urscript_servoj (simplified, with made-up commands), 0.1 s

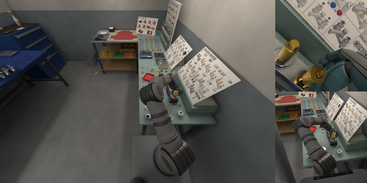R joints -32 57 -58 91 12 48 78, 513 -172 891, 0 0 -100, -6 -100 0, 33, tips 11 16 105, 21 61 106, 5 60 106. Torso joints 548. Base. Head 0 50. Camera 17 159 1516, 64 0 -77, 0 -100 0
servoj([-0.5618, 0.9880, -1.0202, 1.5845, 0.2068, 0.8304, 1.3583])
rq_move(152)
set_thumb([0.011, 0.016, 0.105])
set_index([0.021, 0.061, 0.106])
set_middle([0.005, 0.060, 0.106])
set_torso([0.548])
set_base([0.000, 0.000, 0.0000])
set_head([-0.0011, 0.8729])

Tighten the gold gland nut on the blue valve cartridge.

servoj([-0.5638, 0.8462, -0.9600, 1.7551, 0.1366, 0.5385, 1.0828])
rq_move(147)
set_thumb([0.011, 0.015, 0.104])
set_index([0.021, 0.063, 0.105])
set_middle([0.005, 0.062, 0.105])
set_base([0.000, 0.000, -0.0005])
